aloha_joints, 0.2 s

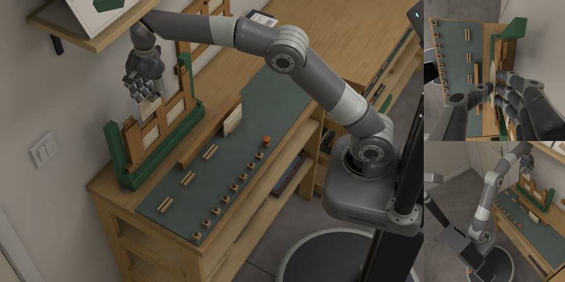R joints -6 36 -5 56 -29 99 -12, 738 35 341, 9 -3 -100, 96 -27 9, 0, tips 0 -13 176, 30 10 178, 0 10 178, -30 9 178. Torso joints 779. Base. Camera 113 1133 1505, 24 -62 -75, -95 -31 -5
[-0.106, 0.633, -0.080, 0.979, -0.515, 1.735, -0.218, 0.00, 0.000, -0.013, 0.176, 0.030, 0.010, 0.178, 0.000, 0.010, 0.178, -0.030, 0.009, 0.178, 0.779, 0.000, 0.000, 0.000]

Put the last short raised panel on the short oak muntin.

[-0.091, 0.715, -0.086, 0.837, -0.541, 1.814, -0.268, 0.00, 0.000, 0.009, 0.164, 0.030, -0.002, 0.173, 0.000, -0.001, 0.173, -0.030, -0.003, 0.173, 0.779, 0.000, 0.000, 0.000]
